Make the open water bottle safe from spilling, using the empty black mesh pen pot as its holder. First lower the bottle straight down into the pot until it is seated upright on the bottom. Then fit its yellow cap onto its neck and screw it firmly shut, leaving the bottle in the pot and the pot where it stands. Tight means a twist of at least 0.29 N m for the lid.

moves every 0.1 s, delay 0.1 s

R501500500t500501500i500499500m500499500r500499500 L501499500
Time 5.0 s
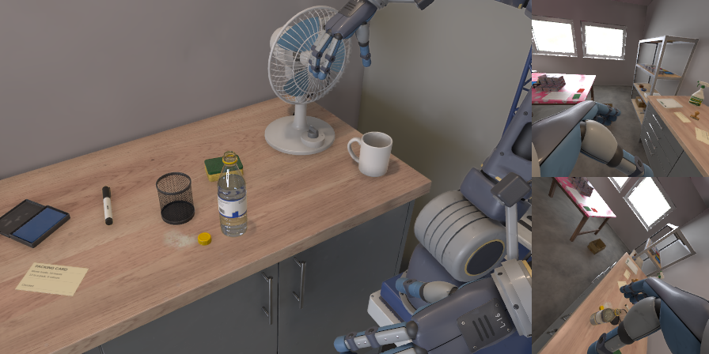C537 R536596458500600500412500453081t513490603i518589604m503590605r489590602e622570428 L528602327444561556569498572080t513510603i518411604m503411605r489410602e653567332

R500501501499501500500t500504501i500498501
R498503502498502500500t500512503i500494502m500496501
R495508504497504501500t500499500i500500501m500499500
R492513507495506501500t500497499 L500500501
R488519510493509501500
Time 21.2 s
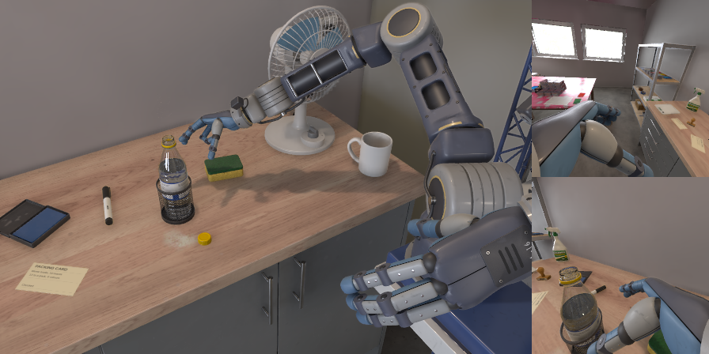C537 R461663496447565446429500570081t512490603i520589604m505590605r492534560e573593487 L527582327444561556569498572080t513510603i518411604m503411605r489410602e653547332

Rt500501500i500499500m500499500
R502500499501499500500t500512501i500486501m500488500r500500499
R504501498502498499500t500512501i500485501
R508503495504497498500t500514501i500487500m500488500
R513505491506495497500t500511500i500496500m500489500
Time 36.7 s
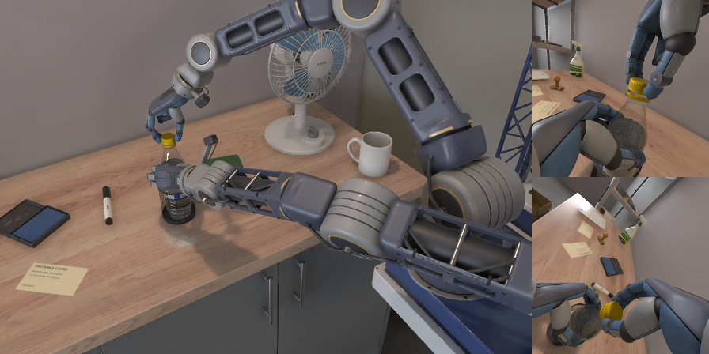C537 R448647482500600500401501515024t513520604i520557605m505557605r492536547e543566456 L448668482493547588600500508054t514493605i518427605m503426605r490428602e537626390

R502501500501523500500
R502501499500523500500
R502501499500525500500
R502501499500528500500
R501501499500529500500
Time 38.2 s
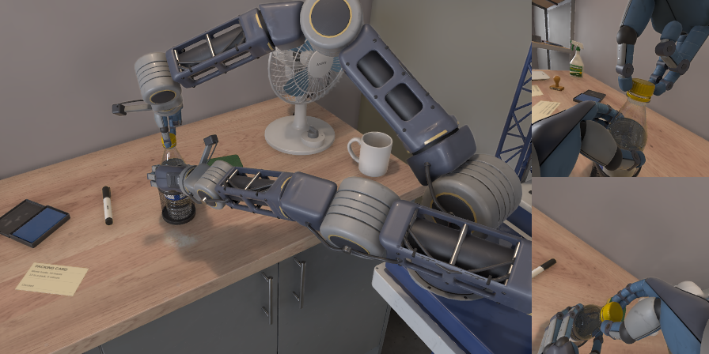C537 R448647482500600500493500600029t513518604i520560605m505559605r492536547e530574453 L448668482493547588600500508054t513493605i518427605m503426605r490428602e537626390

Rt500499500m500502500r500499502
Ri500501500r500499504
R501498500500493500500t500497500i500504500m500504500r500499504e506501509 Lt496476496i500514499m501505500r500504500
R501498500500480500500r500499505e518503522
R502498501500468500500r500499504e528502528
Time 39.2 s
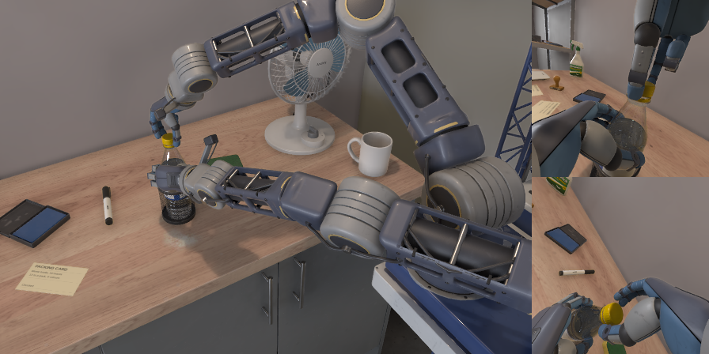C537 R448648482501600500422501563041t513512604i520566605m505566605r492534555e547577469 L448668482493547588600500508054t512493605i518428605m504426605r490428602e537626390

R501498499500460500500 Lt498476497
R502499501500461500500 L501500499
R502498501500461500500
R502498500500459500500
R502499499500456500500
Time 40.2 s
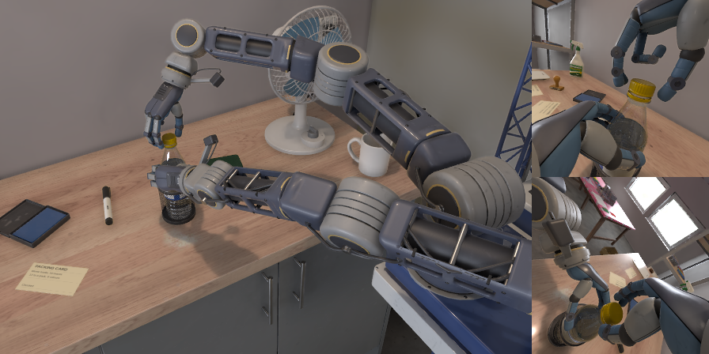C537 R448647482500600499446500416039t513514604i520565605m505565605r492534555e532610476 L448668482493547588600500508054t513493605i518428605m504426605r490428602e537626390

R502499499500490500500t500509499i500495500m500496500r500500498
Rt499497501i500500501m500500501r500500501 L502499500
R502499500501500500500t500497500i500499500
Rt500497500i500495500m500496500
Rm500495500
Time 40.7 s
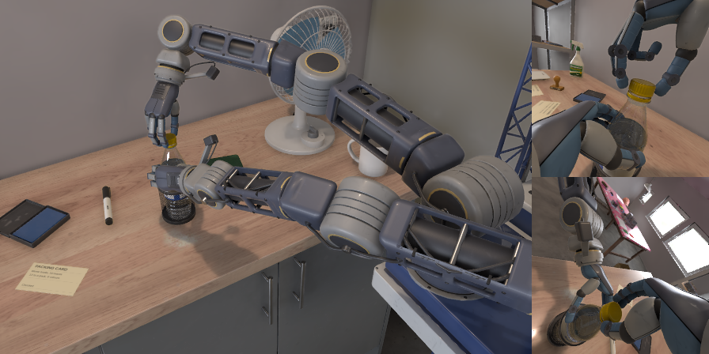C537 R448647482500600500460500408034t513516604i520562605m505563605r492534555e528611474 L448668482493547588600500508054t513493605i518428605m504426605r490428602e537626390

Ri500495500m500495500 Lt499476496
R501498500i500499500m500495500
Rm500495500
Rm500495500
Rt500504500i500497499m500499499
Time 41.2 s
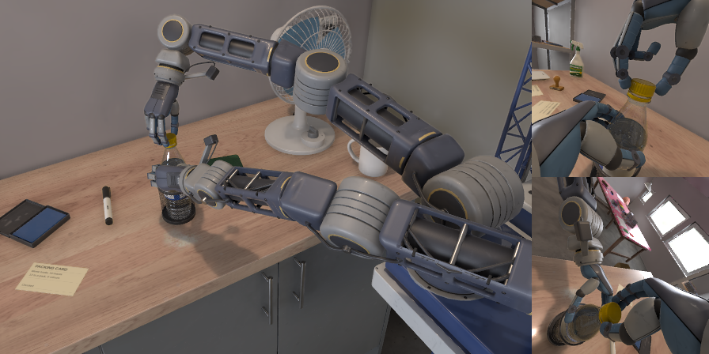C537 R447647482500600500459500409029t513516604i520558606m505556605r492534556e528611474 L448668482493547588600500508054t513493605i518428605m504426605r490428602e537626390

Rt500509499i499495499m500497498r500500498
Rt500508499
Rr500500497
R502499500500509500500t501508499i500494499m500495499
R502499500500523500500t501510498m500495498r500500498
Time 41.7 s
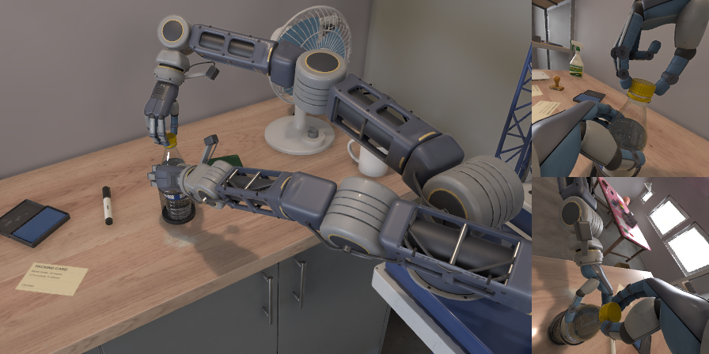C537 R447647482500600500459500409026t513518604i520557605m505556605r492534554e528611474 L448668482493547588600500508054t513493605i518428605m504426605r490428602e537626390

R502498500500535500500t501511498i499493498m500494498r500500498e544481523
R502499500500545500500t501513497r500500498
R502499499500548500500t501514497i498492498m500493498r500500498
R502499499500547501500t501515496m499493497r500500498
R501499499500546501500r500500498
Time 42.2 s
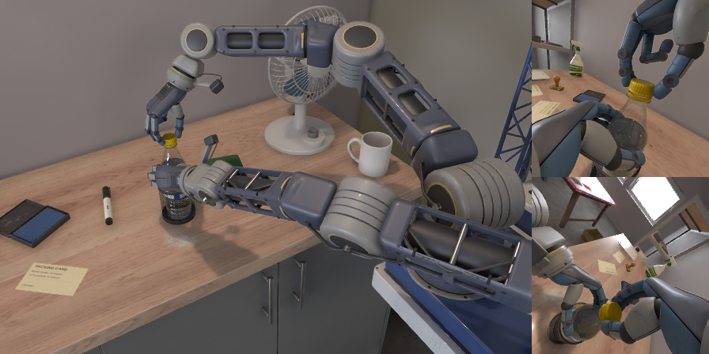C537 R448647482501600500411501455025t513518604i520556605m505555605r492534551e549598482 L448668482493547588600500508054t513493605i518428605m504426605r490428602e537626390

R502499498500543500500r500501498 L501499499
R502500498500541500500
R502500499500540500500
R502499499500540500500
R502499499500539500500r500501499
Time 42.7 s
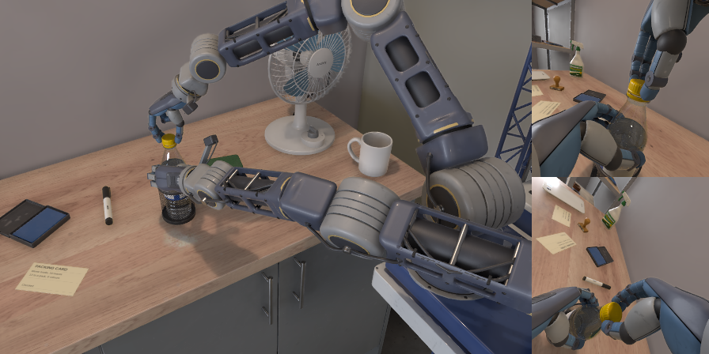C537 R448647482501600500406501534024t512519604i519556605m504555604r492535548e547570463 L448668482493547588600500508054t513493605i518428605m504426605r490428602e537626390

R501498499501537500500
R501498499501529500500
R501498499501514500500 L502499501
Rt503513497m501494498
Rt504514497m501493498
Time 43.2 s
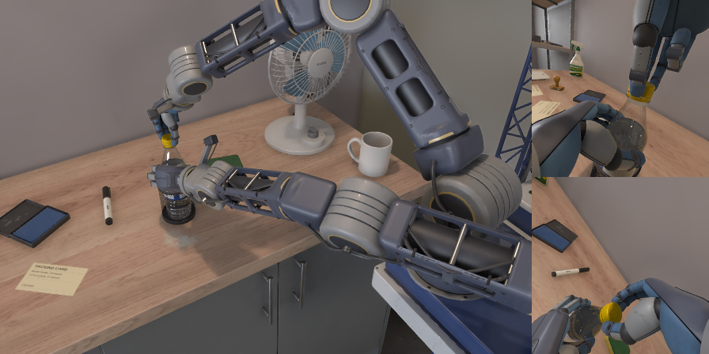C537 R448647483500600500438500578024t511519604i519556605m504555605r492536547e538564448 L448668482493547588600500508054t513493605i518428605m504426605r490428602e537626390

R501498499
Ri499491497 Lt500476497m499506500r500504499
Rt504517496i499490497m499491497 L502499500
R501499499t505524493i499487496m499488495e501502505
R501500499t505526492i498487496m499488495e502504507
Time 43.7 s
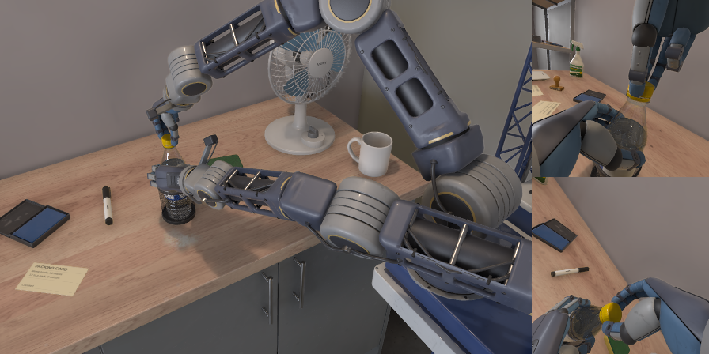C537 R448647482500600500438500578024t511518604i520556605m505555605r492536547e538564449 L448668482493547588600500508054t513493605i518427605m503425606r490428602e537626390

Rt506528491i498485495m500486494
R501500499500501500500
R501500499500507500500e497502500
R502500499500514500500m499486495e494505501
R502500499500517500500e492507501 L501500500
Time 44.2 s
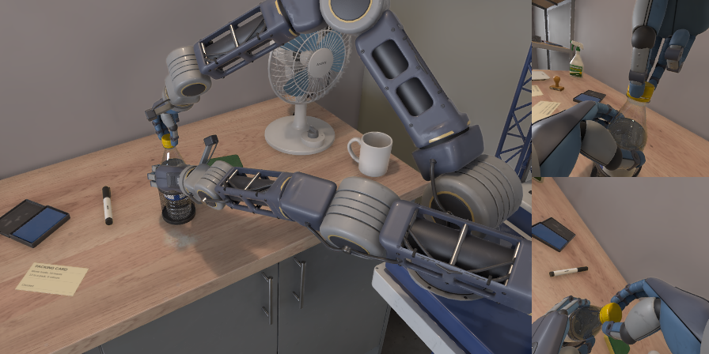C537 R448647483500600500441500581023t510518604i521554605m506555605r492536547e537565450 L448668482493547588600500508054t513493605i518427605m503425606r490428602e537626390

R501500499500517500500t509529490e491508502
R502500499500518500500e491509503
R502500499500518500500t512528490m498484493e491511504
R502500499499518500500e490512504
R502500499500518500500t516528490e490513504
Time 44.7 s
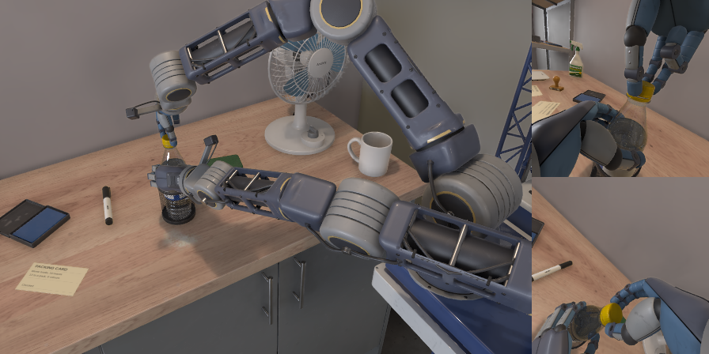C537 R448647483500600500470500595022t506520604i521554605m506556606r492536547e533570452 L448668482493547588600500508054t513493605i518428605m503426606r490428602e537626390

R502499499500518500500e489514504
R502500499500518500500t519528490e489514503
R502500499500512500500
Rt520529490
hold
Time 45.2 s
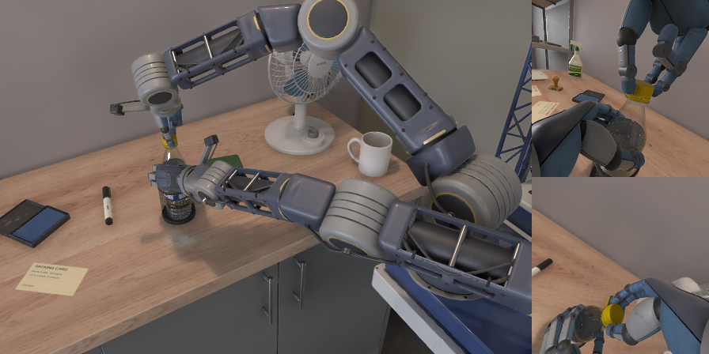C537 R448648482500600501498499600022t505520603i521552605m505556606r492536547e529576453 L449668482494547588600500507054t512493605i519428605m503425606r490428602e536626390

Rt521529489i496487495 L500500499t503476497i498513499m500506499r500505500
L501499500500500500500
hold
L501499499
hold
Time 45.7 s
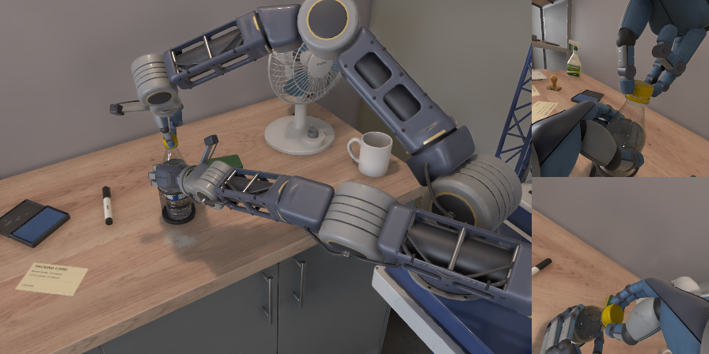C537 R448648482500600501498499600022t505519604i520553605m505556606r492536547e529576453 L449668482495547588600500506054t511493604i518427605m503425606r489427602e536626389

Lt505477497i498514499m500507499r500505500
hold
L502499500500500500500
hold
L501499500
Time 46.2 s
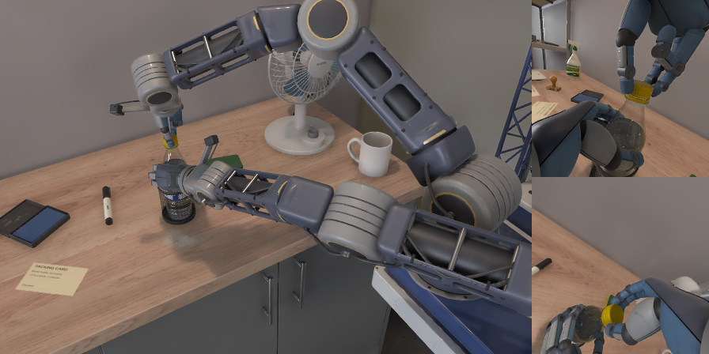C537 R448648482500600500498500600022t505519604i520553605m505556606r492536547e529576453 L449668482496547588600500505054t511492604i518427606m503424606r489426602e536626388

Lt506477497m500508499r501505500
Rt513518496i498492498m499489496 Lt504486499i499509499m500505499r500503500
Rt502503500i500499500m500498500 Lt501498500i500502500m500501500r500501500
Rt500498500i500502500m500502500 Lt500501500i500498500m500498500r500498500
Rt502497500i500504500m500504500 Lt500503500i500496500m500496500r500496500
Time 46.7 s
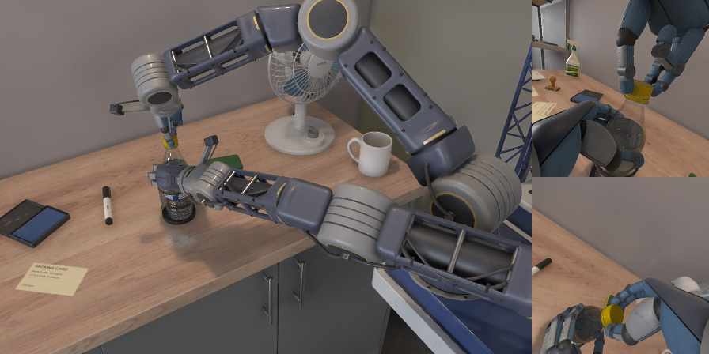C537 R448647482500600500498500600024t504518604i520553605m505556606r492536547e529576453 L449668482496547588600500504056t511494604i519426605m503423605r489425602e536627388

Rt504494500i500509500m500508499r500499501 Lt500508500i499493500m500493500r500493500
Rt507495500i500510500m500508499r500499504 Lt501508500i499493500
Rt506498500i500507500m500504499 Lt501505500i499498500m501500500r500497500
Rt505501501i500503500r500499505 Lm500503500
R502496500t503496500i500506500m500505500r500499504 L501498498t501508499i500493499m500494500r500492500
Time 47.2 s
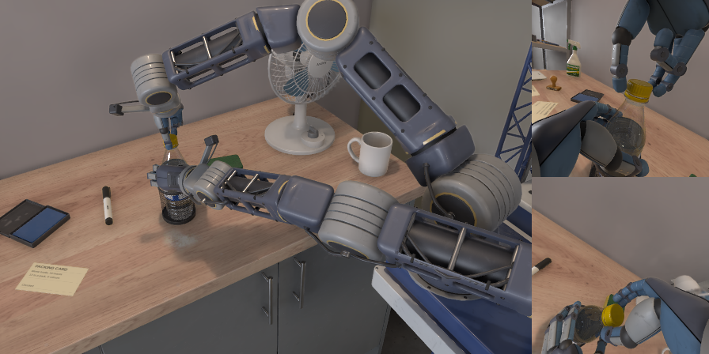C537 R448648482500600500499500600039t510512604i520563605m505565605r492535550e528576453 L449668482495547588600500505072t512502604i518418605m503417606r489418602e536626389

R502492500t502496500r500499504 L500497494500498500500
R503485500t501496500e505500505 L500495488500497501500
R508477499e511498510 L503491481
R519472499e520490510 L505487472
R533473499 L509482465
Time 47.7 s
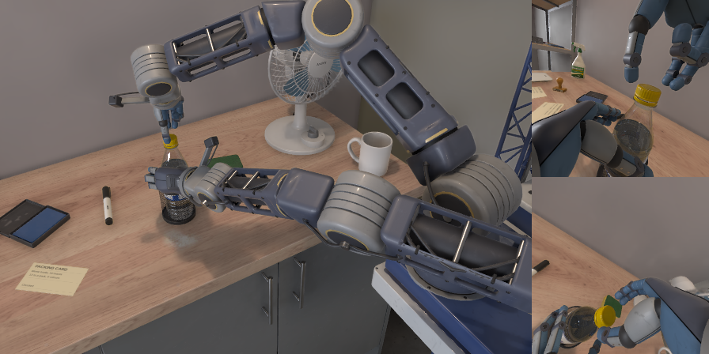C537 R450640482500600500499500600048t512509604i520569605m505570605r492534555e534573456 L449666475492547588600500508080t513510603i518411604m503411606r489411602e534614382

R541478499 L513479463
R539483499 L517477464
R532488499 L519478467
R522491499 L518480473
R513494499 L515485481
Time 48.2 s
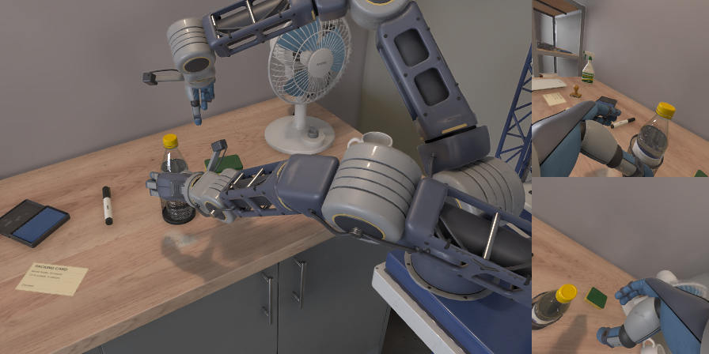C537 R469631482500600500499500600048t512508604i520569605m505570605r492534555e551561455 L456655456492547588600501508080t513510603i518411604m503411606r489411602e535592365

L510490488
R502499500 L506494492
hold
hold
hold
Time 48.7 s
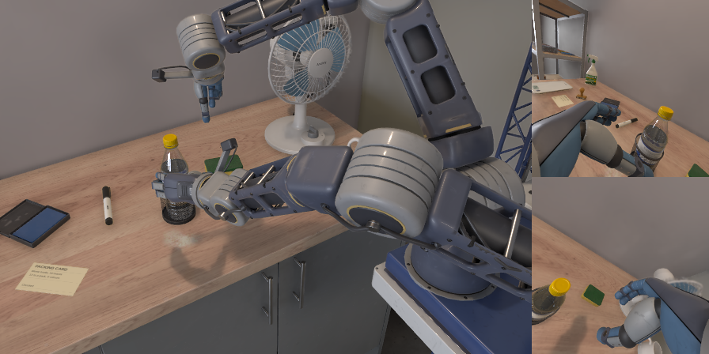C537 R470630482500600500499500600048t513508604i520569605m505570605r492534555e552560455 L460651451493547588600501508080t513510603i518411604m503411606r489411602e536587361

hold
hold
hold
hold
hold
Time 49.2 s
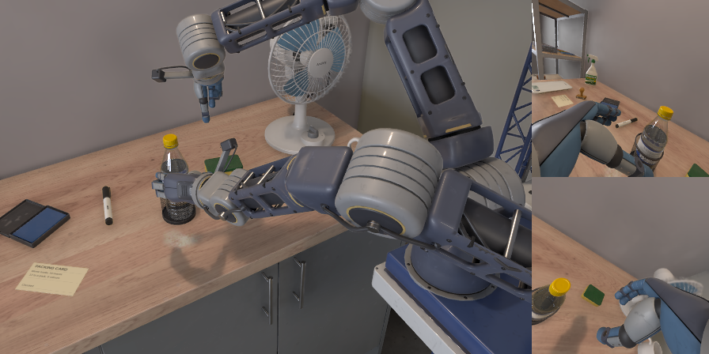C537 R470630482500600500499500600048t513508604i520569605m505570605r492534555e551560455 L460651451493547588600500508080t513510603i518411604m503411606r489411602e536588361

hold
L501499500
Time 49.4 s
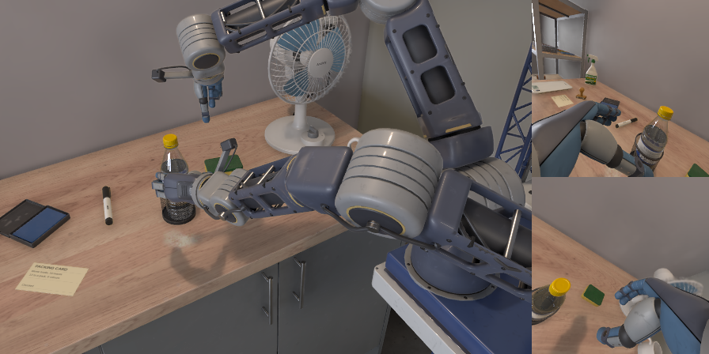C537 R470630482500600500499500600048t512508604i520569605m505570605r492534555e551560455 L460651451493547588600500508080t513510603i518411604m503411606r489411602e536588361

done
